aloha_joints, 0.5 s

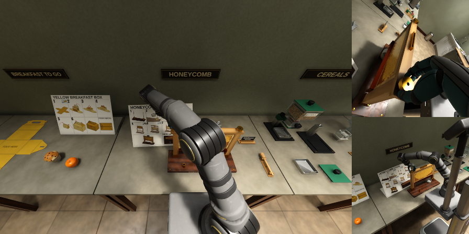R joints -38 31 -6 74 -20 104 142, 427 164 300, 0 0 -100, -32 -95 0, 27, tips 13 20 104, 20 59 105, 6 59 106. Torso joints 588. Base. Head 0 45. Camera 22 160 783, 71 0 -71, 0 -100 0
[-0.670, 0.539, -0.098, 1.299, -0.342, 1.818, 2.475, 0.33, 0.013, 0.020, 0.104, 0.020, 0.059, 0.105, 0.006, 0.059, 0.106, 0.588, 0.000, 0.000, 0.000, -0.001, 0.785]

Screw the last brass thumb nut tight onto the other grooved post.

[-0.666, 0.080, 0.001, 1.922, -0.718, 1.086, 1.652, 0.49, 0.013, 0.013, 0.104, 0.020, 0.065, 0.105, 0.006, 0.065, 0.105, 0.588, 0.000, 0.000, 0.000, -0.002, 0.784]
